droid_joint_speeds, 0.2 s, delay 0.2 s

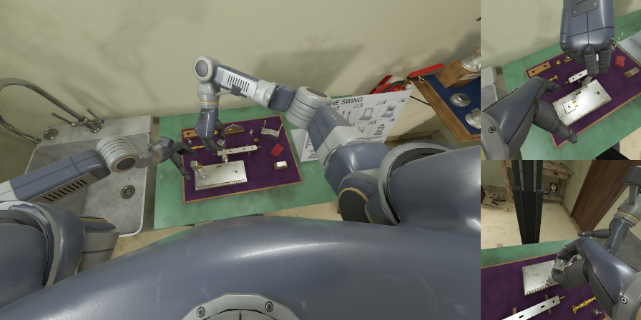R joints 1 66 -72 59 99 -107 -75, 375 21 237, -21 -27 -94, -79 61 0, 17, tips 15 30 124, 24 62 126, 6 62 125, -10 42 56, -22 42 51. L joints 75 78 -119 124 61 -45 61, 329 139 202, -34 -40 -85, -94 13 31, 96, tips 15 12 123, 21 -106 124, 4 -106 125, -13 -107 122, -28 -104 102. Torso joints 735. Base. Head -9 67. Camera 91 -7 751, 38 -6 -92, -15 -99 0

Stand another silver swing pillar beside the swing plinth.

[0.01, 0.28, -0.59, 0.26, 0.36, 0.03, -0.42, 0.98, -0.004, 0.005, -0.002, 0.000, 0.000, 0.000, 0.000, 0.000, 0.000, -0.004, 0.006, -0.001, 0.000, 0.000, 0.000, 0.00, -0.01, -0.01, -0.01, -0.01, 0.01, 0.00, 0.00, 0.000, 0.000, 0.000, 0.000, 0.000, 0.000, 0.000, 0.000, 0.000, 0.000, 0.000, 0.000, 0.000, 0.000, 0.000, 0.004, 0.000, 0.000, 0.00, 0.00, 0.00]
